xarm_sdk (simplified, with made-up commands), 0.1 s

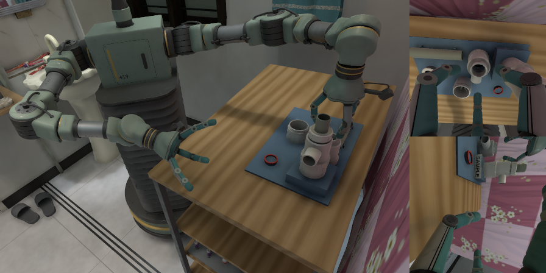R 541 222 894, 41 86 -30, 60 -1 80, 126, tips 0 -2 143, 96 55 128, -88 50 136. L 526 593 941, -1 0 -100, 99 -16 -1, 71, tips 0 43 147, 37 -22 147, -38 -22 147. Base. Camera 1066 215 1399, -78 2 -63, 11 99 -10
right.set_servo_cartesian([541.3, 222.2, 894.1, 110.6, -31.5, 143.5])
right.set_gripper_position(756)
right.move_thumb(0.0, -2.3, 142.7)
right.move_index(95.6, 55.2, 128.5)
right.move_middle(-87.5, 50.2, 136.0)
left.set_servo_cartesian([526.0, 593.0, 941.4, -179.7, 0.1, 80.7])
left.set_gripper_position(423)
left.move_thumb(0.0, 43.4, 146.8)
left.move_index(37.4, -21.7, 146.5)
left.move_middle(-37.6, -22.0, 146.7)
base.move(0.0, 0.0, 0.0)

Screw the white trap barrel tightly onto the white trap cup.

right.set_gripper_position(757)
right.move_index(96.8, 55.7, 126.8)
right.move_middle(-87.5, 49.9, 136.0)
left.set_servo_cartesian([526.4, 591.0, 922.3, -179.6, 0.1, 80.7])
left.set_gripper_position(363)
left.move_thumb(0.0, 38.6, 146.8)
left.move_index(33.4, -18.8, 146.5)
left.move_middle(-33.7, -19.0, 146.7)
base.move(0.0, -0.1, 0.0)
